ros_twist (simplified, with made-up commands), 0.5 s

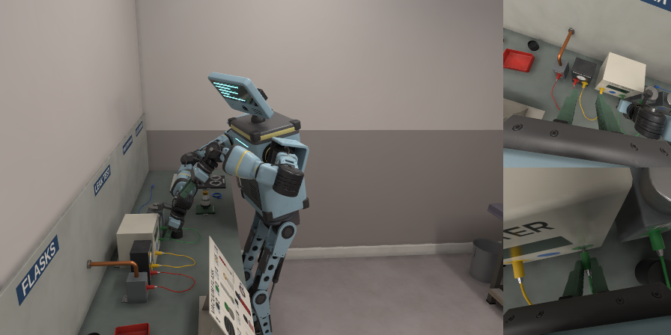R 514 66 858, 41 -12 -90, -28 -96 0, 13. L 472 300 1174, 63 -10 -77, -17 -98 -1, 31. Base. Camera 779 1719 1776, -37 -87 -32, -93 38 2

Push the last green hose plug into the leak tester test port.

right_twist: {linear: {x: 0.028, y: -0.013, z: 0.003}, angular: {x: -0.02, y: -0.06, z: 0.01}}
right_gripper: {position: 0.000}
left_twist: {linear: {x: 0.000, y: 0.000, z: 0.000}, angular: {x: 0.00, y: 0.00, z: 0.00}}
left_gripper: {position: 0.031}
cmd_vel: {linear: {x: 0.000, y: 0.000}, angular: {z: 0.000}}
